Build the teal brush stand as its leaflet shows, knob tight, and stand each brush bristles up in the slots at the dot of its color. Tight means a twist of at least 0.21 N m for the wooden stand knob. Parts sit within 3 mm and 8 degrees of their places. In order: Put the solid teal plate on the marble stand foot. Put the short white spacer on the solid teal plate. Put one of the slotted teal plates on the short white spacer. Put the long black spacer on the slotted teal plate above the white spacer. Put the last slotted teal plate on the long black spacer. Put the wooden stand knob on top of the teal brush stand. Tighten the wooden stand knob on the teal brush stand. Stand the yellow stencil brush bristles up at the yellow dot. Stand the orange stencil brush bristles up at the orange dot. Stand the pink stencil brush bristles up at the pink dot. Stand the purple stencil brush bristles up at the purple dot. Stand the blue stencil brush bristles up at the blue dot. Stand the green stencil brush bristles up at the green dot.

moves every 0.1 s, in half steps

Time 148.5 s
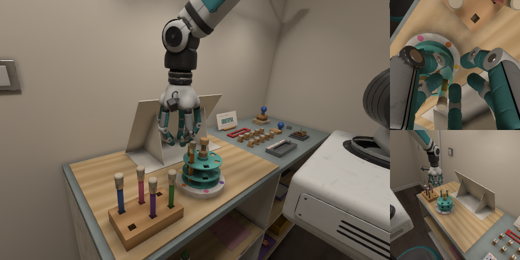C520 R487551373502600501446500584033t500475647i523493646m515520646r486520646l477492647e561424343

R437516429499470502500
R439516429499470502500
R442514434499472502500
R448510443499476502500
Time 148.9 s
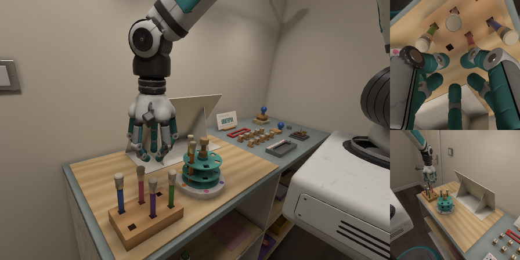C520 R473555357501600501429500570033t500475647i523493646m515520646r486520646l477492647e551427340

R463508458499482502500
R477504473499488502500
R490500486
hold
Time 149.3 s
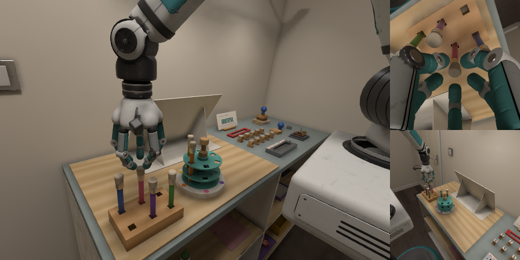C520 R468556352500600500424500565033t500475647i523493646m515520646r486520646l477492647e547429338

hold
hold
R501510514
R498522525
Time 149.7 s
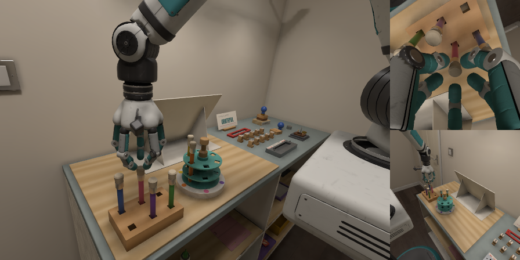C520 R468557354500600500424500565033t500475647i523493646m515520646r486520646l477492647e546430339

R498532523
R502536516
R504530507
R504520501
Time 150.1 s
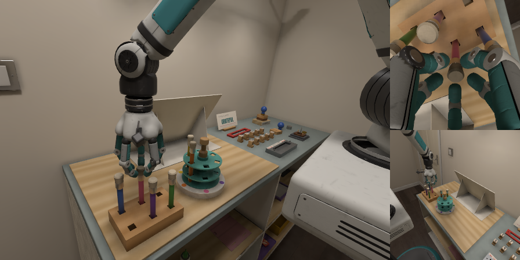C520 R467565357500600500424500565033t500475647i523493646m515520646r486520646l477492647e541433341

R504508499
hold
R502498500
hold
Rt500502500i499500500m499499500r501499500l502501500
Rt500505500i496501500m497496500r503496500l505502500
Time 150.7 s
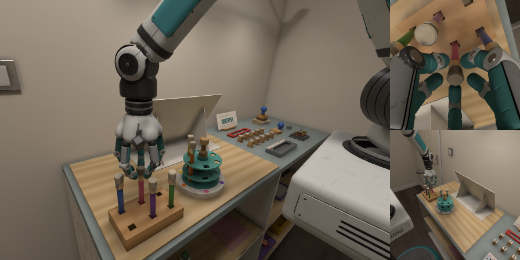C520 R467566357500600500424500565032t500476646i523493646m514520646r486519646l477492647e540433341

hold
Rt500505500i495501500m497496500r503496500l505502500
Rt500505500i495501500m497496500r503496500l505502500
Rt500505500i495502500m497496500r503496500l505502500
